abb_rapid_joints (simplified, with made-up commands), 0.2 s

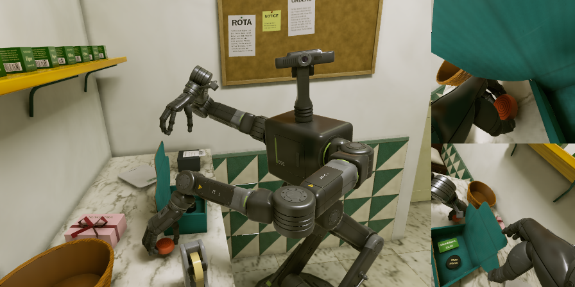R joints 123 63 -70 119 90 -90 46, 418 -235 311, 16 3 -99, 96 20 17, 83, tips 15 -2 124, 21 96 127, 4 96 125, -13 96 122, -27 96 106. L joints 92 16 -88 83 56 -70 59, 595 -10 31, 0 0 -100, -98 22 0, 52, tips 15 -12 124, 21 -78 125, 4 -80 125, -12 -74 121, -28 -90 109. Torso joints 242. Base. Camera 773 713 608, -44 -83 -34, -87 49 -7
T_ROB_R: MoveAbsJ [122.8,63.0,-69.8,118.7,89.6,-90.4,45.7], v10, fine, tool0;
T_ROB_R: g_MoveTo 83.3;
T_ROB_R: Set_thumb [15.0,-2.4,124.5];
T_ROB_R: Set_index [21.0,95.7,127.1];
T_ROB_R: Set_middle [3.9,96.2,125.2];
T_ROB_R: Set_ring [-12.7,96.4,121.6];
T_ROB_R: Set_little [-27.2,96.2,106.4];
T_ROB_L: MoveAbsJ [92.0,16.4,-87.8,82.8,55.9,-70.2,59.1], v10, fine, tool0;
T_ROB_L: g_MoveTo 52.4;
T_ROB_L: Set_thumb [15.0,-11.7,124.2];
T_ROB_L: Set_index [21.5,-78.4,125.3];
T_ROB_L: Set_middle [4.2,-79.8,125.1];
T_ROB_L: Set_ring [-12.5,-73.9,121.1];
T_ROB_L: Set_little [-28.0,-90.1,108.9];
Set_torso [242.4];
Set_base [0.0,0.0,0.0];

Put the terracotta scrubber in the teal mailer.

T_ROB_R: MoveAbsJ [122.9,63.0,-69.8,118.7,89.6,-90.5,45.8], v10, fine, tool0;
T_ROB_R: g_MoveTo 83.6;
T_ROB_R: Set_thumb [15.1,-1.9,124.5];
T_ROB_R: Set_index [21.1,100.3,125.2];
T_ROB_R: Set_middle [3.9,96.4,125.2];
T_ROB_R: Set_ring [-12.6,97.0,121.5];
T_ROB_R: Set_little [-27.4,97.2,106.2];
T_ROB_L: MoveAbsJ [95.5,19.8,-85.8,87.7,59.9,-73.0,56.9], v200, fine, tool0;
T_ROB_L: g_MoveTo 37.5;
T_ROB_L: Set_thumb [16.1,-26.2,122.3];
T_ROB_L: Set_index [21.1,-67.9,123.6];
T_ROB_L: Set_middle [4.2,-75.0,124.2];
T_ROB_L: Set_ring [-12.5,-73.3,120.9];
T_ROB_L: Set_little [-27.9,-90.3,109.0];
